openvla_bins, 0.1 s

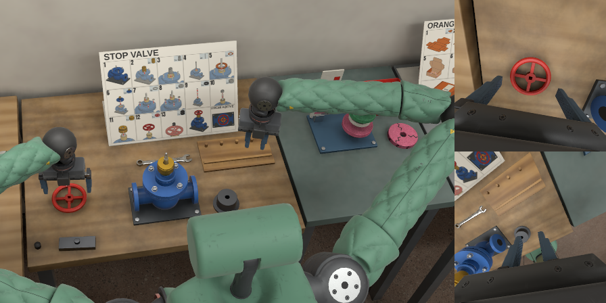R 79 -22 1858, -9 61 79, 99 13 2, 33. L -458 106 1884, -9 61 79, 99 -2 14, 110. Base. Camera 2437, 10 -61 -79

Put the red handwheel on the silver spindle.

128 128 128 128 128 128 75 128 132 134 128 128 128 255 128 128 128
